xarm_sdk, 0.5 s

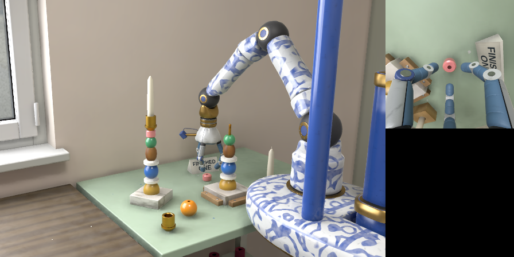R 537 21 59, 1 0 -100, 45 -89 0, 49, tips 0 -33 147, 28 16 147, -28 16 147. Base. Camera -719 966 613, 79 -55 -26, -57 -82 1
arm.set_servo_cartesian([537.4, 20.8, 58.6, 179.8, -0.2, 26.5])
arm.set_gripper_position(296)
arm.move_thumb(0.0, -32.8, 146.7)
arm.move_index(28.3, 16.4, 146.8)
arm.move_middle(-28.3, 16.2, 146.8)
base.move(0.0, 0.0, 0.0)

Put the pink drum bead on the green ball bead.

arm.set_servo_cartesian([537.7, 20.3, 50.8, 179.6, -0.3, 25.1])
arm.set_gripper_position(298)
arm.move_thumb(0.0, -33.2, 147.2)
arm.move_index(28.4, 15.9, 147.0)
arm.move_middle(-28.4, 16.8, 146.9)
base.move(-0.1, -0.1, 0.0)
